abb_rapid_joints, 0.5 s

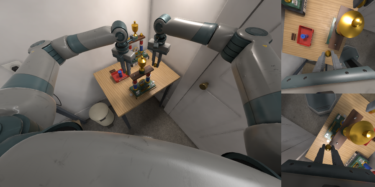R joints 89 12 -93 78 89 -87 -94, 666 -4 244, 0 0 -100, 35 94 0, 26. L joints 75 39 -74 113 81 -100 51, 555 184 247, 0 0 -100, -34 -94 0, 26. Torso joints 821. Base. Camera 123 13 730, 50 9 -86, 17 -99 0
T_ROB_R: MoveAbsJ [88.8,12.3,-93.0,78.3,89.4,-86.6,-93.5], vmax, fine, tool0;
T_ROB_R: g_MoveTo 26.0;
T_ROB_L: MoveAbsJ [75.0,39.4,-74.2,112.9,81.3,-99.9,51.0], vmax, fine, tool0;
T_ROB_L: g_MoveTo 25.7;
Set_torso [821.1];
Set_base [0.0,0.0,0.0];

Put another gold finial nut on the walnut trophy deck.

T_ROB_R: MoveAbsJ [88.1,6.6,-93.5,73.7,89.0,-86.1,-97.7], vmax, fine, tool0;
T_ROB_R: g_MoveTo 0.2;
T_ROB_L: MoveAbsJ [74.5,32.9,-75.3,108.7,79.3,-99.8,58.3], vmax, fine, tool0;
T_ROB_L: g_MoveTo 0.0;
Set_base [0.0,-0.1,0.0];
